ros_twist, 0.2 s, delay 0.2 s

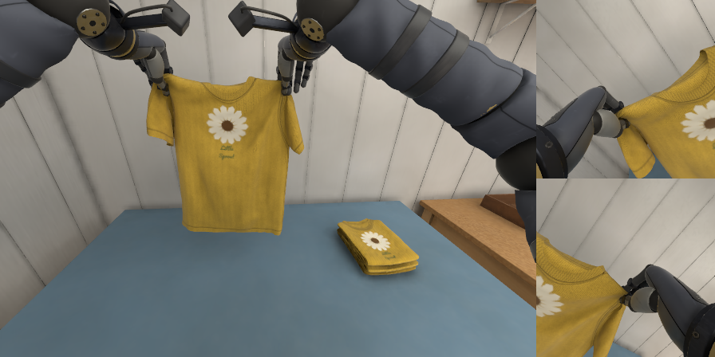R 630 -88 530, 60 0 -80, 80 0 60, 0, tips 14 46 124, 23 53 126, 4 45 124, -13 47 122, -28 49 110. L 629 164 529, 60 0 -80, -80 0 -60, 0, tips 10 -44 123, 22 -48 125, 4 -54 129, -12 -47 122, -28 -88 110. Base. Head -5 25. Camera 142 -8 538, 90 -8 -42, -9 -100 0

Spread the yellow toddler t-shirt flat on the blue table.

right_twist: {linear: {x: -0.081, y: 0.000, z: -0.212}, angular: {x: 0.01, y: 0.46, z: 0.00}}
right_gripper: {position: 0.000}
right_thumb: {thumb_x: 0.000, thumb_y: 0.000, thumb_z: 0.000}
right_index: {index_x: 0.000, index_y: 0.000, index_z: 0.000}
right_middle: {middle_x: 0.000, middle_y: 0.000, middle_z: 0.000}
right_ring: {ring_x: 0.000, ring_y: 0.000, ring_z: 0.000}
right_little: {little_x: 0.000, little_y: 0.000, little_z: 0.000}
left_twist: {linear: {x: -0.076, y: 0.001, z: -0.210}, angular: {x: -0.01, y: 0.46, z: -0.01}}
left_gripper: {position: 0.000}
left_thumb: {thumb_x: 0.000, thumb_y: 0.000, thumb_z: 0.000}
left_index: {index_x: 0.000, index_y: 0.000, index_z: 0.000}
left_middle: {middle_x: 0.000, middle_y: 0.000, middle_z: 0.000}
left_ring: {ring_x: 0.000, ring_y: 0.000, ring_z: 0.000}
left_little: {little_x: 0.000, little_y: 0.000, little_z: 0.000}
cmd_vel: {linear: {x: 0.000, y: 0.000}, angular: {z: 0.00}}
head: {pan: 0.00, tilt: 0.00}
